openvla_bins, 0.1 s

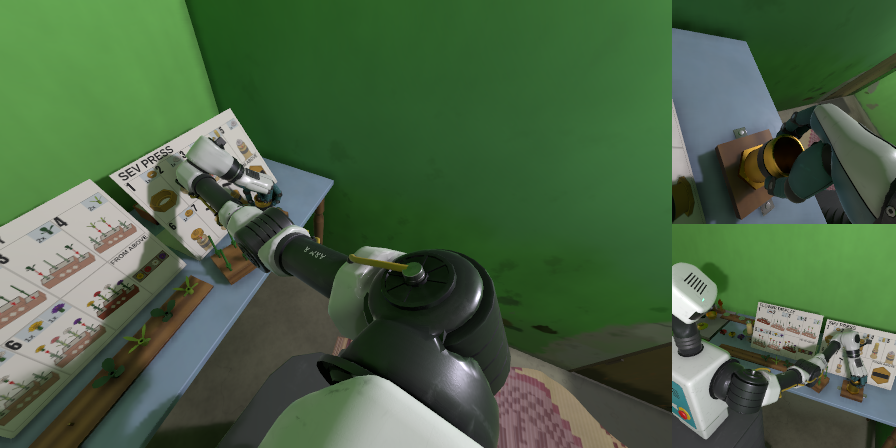R -230 -71 779, -6 66 75, 96 -17 23, 47, tips 15 14 124, 24 75 125, 6 76 126, -10 43 56, -22 42 51. Base. Head -56 47. Camera 644, 5 -66 -75

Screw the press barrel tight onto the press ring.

128 128 128 128 127 127 86 127 120 129 128 131 129 128 132 129 128 128 128 128 128 128 128 128 128 128 128
